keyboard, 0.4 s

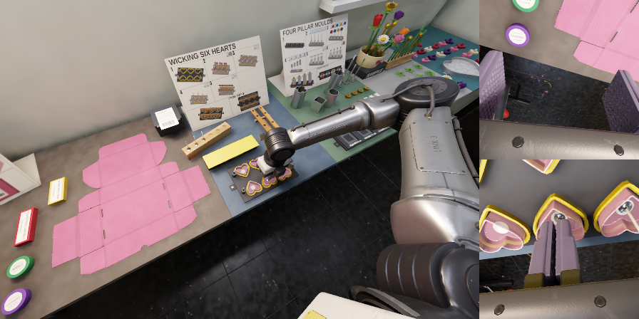R 109 564 293, 0 100 0, 89 0 46, 1. L -603 359 49, 0 100 0, 79 0 61, 94. Camera 1402, 0 85 53, 100 0 0

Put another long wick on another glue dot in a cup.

R> z19
